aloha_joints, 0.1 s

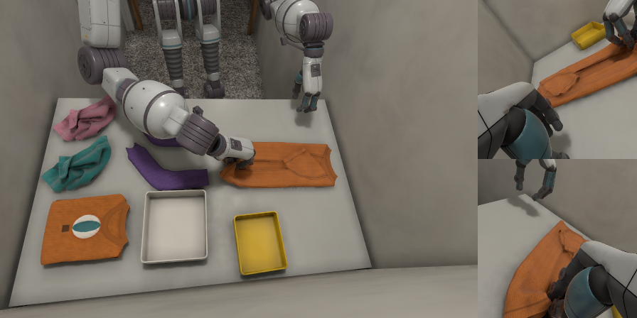R joints 37 19 -28 95 56 -80 -44, 638 -31 47, 1 2 -100, 25 97 3, 0, tips 21 46 153, 33 60 154, 6 63 154. L joints 2 20 2 132 18 -84 9, 489 270 84, 0 0 -100, -100 6 0, 38, tips 21 -29 154, 30 -87 155, 6 -87 154. Torso joints 548. Base. Camera 935 -236 822, -35 25 -90, 34 93 13
[0.042, 0.350, 0.039, 2.295, 0.308, -1.461, 0.150, 0.32, 0.021, -0.029, 0.154, 0.030, -0.087, 0.155, 0.006, -0.087, 0.154, 0.644, 0.336, -0.495, 1.658, 0.977, -1.391, -0.766, 0.00, 0.021, 0.046, 0.153, 0.033, 0.060, 0.154, 0.006, 0.063, 0.154, 0.548, 0.000, 0.000, 0.000]

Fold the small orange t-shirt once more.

[0.041, 0.350, 0.039, 2.295, 0.308, -1.461, 0.150, 0.32, 0.021, -0.028, 0.153, 0.030, -0.087, 0.154, 0.006, -0.088, 0.154, 0.654, 0.333, -0.496, 1.664, 0.977, -1.402, -0.752, 0.00, 0.024, 0.073, 0.142, 0.028, 0.043, 0.147, 0.007, 0.056, 0.150, 0.548, 0.000, 0.000, 0.000]
